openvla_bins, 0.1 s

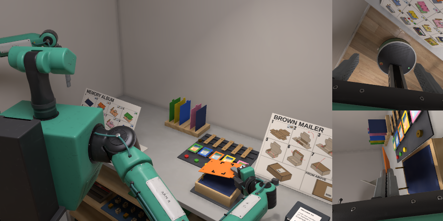R 277 245 1204, -30 -22 93, 21 93 29, 1. L -512 -128 1387, 0 90 44, 98 9 -20, 110. Base. Camera 893, 0 -90 -44

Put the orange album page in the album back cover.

128 130 128 128 127 128 0 128 128 128 128 128 128 255 128 128 128
